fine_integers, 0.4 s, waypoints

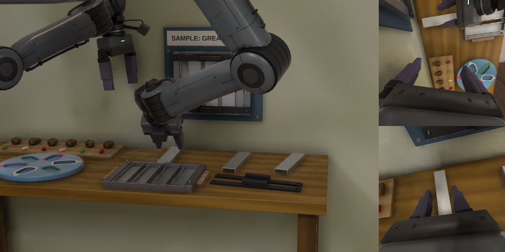R 442 -156 46, 70 0 -71, 0 -100 0, 47. L 463 -22 200, -1 -11 -99, -95 31 -3, 94. Camera -1105 -565 460, 95 22 -23, 22 -98 -2
44234,-15584,4587,29022,-20,11932,4674,46293,-2151,19969,17970,-24900,1279,9400

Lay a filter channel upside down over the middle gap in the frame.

44709,-15510,3725,29061,60,11950,4674,46298,-2177,19974,17965,-24895,1284,9400
